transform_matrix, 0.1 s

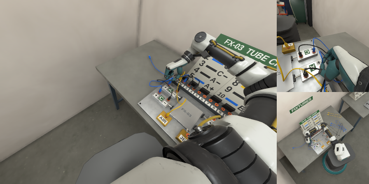R 361 -397 73, -40 23 -88, 50 87 0, 0, tips 18 35 105, 20 50 106, 6 43 73, -10 40 65, -22 39 59. Base. Head -27 48. Camera 141 -40 487, 46 -30 -84, -45 -89 7
matrix: -0.767 0.498 -0.404 0.361 0.439 0.867 0.234 -0.397 0.467 0.002 -0.884 0.073; gripper: 0.000; thumb: 0.018 0.035 0.105; index: 0.020 0.050 0.106; middle: 0.006 0.043 0.073; ring: -0.010 0.040 0.065; little: -0.022 0.039 0.059
base: 0.000 0.000 0.000
head: -0.469 0.838

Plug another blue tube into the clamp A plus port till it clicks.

matrix: -0.767 0.498 -0.404 0.360 0.439 0.867 0.235 -0.397 0.467 0.003 -0.884 0.068; thumb: 0.020 0.056 0.093; index: 0.024 0.032 0.093; middle: 0.006 0.043 0.071; ring: -0.010 0.040 0.062; little: -0.021 0.039 0.057
